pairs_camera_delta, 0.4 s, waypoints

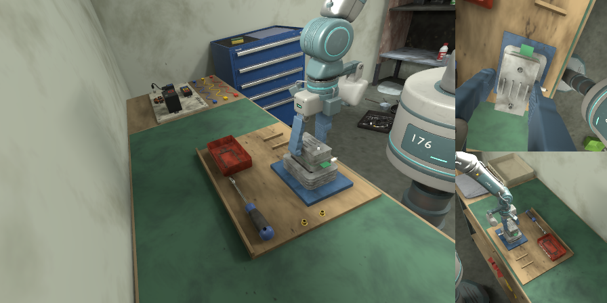R 235 -23 590, 17 80 57, 91 -35 21, 62. Base. Camera 1317, -16 -80 -57

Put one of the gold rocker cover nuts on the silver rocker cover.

position x=+0 y=-10 z=-7 rotation rx=+0.1 ry=-0.4 rz=-0.1
